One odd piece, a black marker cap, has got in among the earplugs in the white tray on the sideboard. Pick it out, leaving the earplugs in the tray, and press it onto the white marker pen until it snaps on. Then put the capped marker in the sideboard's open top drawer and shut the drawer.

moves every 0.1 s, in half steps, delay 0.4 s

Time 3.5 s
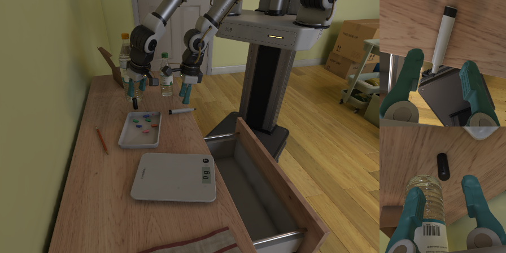C536 R453594435473595518445500417042e514501472 L497598430481598495477500597042e560493450

R494522503 L499524499
R487540507 L493542498
R484552509 L490554495
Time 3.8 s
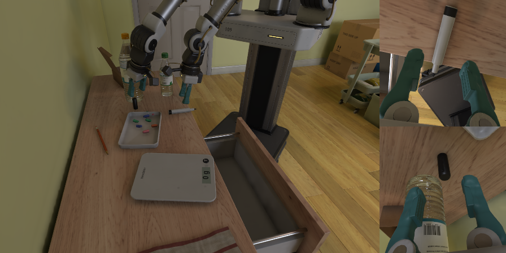C536 R454594435473595518445500417042e514501472 L497598430481598495477500597042e561492450

R487548510 L492550497
R493532507 L496534498
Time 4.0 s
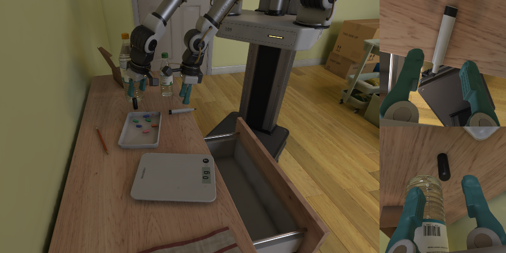C536 R453594435473595518445500417042e514501472 L497599430481598495477500597036e560493449

R497514506 L499516501
hold
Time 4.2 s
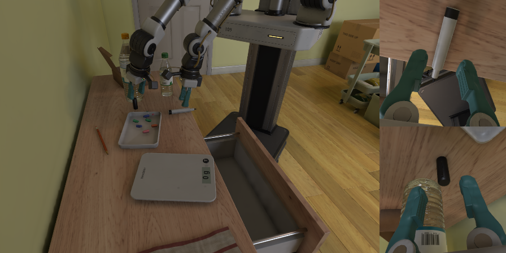C536 R452598435473595518445500417034e513505472 L496603430482598495477500597034e559496449

hold
R503498500501500501466 L503498500500500500466
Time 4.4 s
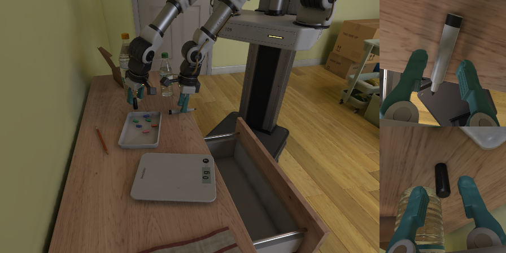C536 R450603436473595518445500417034e511509472 L495608429482598496477500597034e558502449

hold
hold
